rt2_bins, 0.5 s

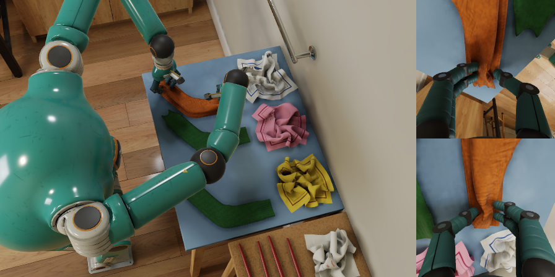R 550 165 785, 0 23 -97, -1 97 23, 26, tips 0 -22 146, 12 21 146, -12 21 146. L 369 276 786, 0 0 -100, -85 -52 0, 25, tips 0 22 145, 12 -19 146, -12 -21 146. Base. Camera 228 -532 2180, 15 38 -91, 96 -27 5

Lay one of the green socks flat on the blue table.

0 128 129 129 128 128 128 174 128 129 128 128 127 128 128 127 128 129 128 129 128 128 128 173 128 127 128 128 129 128 128 129 128 128 128 128
